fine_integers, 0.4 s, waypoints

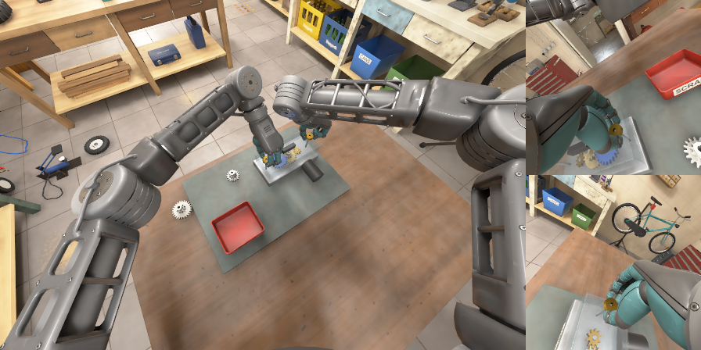R 587 -220 108, 0 0 -100, 17 -99 0, 18, tips 15 29 124, 24 62 125, 6 62 124, -10 41 65. L 515 -58 110, -1 -1 -100, 84 54 -1, 18, tips 15 -30 124, 24 -63 125, 6 -63 124, -10 -40 65. Base. Head -8 64. Camera 222 -8 597, 44 -6 -90, -13 -99 0
58737,-22004,10819,31296,2633,52,1826,1491,2891,12409,2364,6218,12512,630,6218,12402,-1002,4074,6516,51501,-5847,11034,-14992,-27532,182,1769,1483,-2999,12364,2361,-6255,12465,635,-6281,12432,-986,-4018,6471,0,0,0,-1346,11124

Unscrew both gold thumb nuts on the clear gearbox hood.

58737,-22041,10790,28135,13983,45,235,1552,3932,12185,2335,5626,12404,631,5938,12382,-1001,4077,5986,51526,-5678,11007,-3833,-31153,12,100,1605,-4513,11895,2286,-5614,12280,574,-5567,12214,-985,-4018,6050,5,-7,-1,-1350,11122
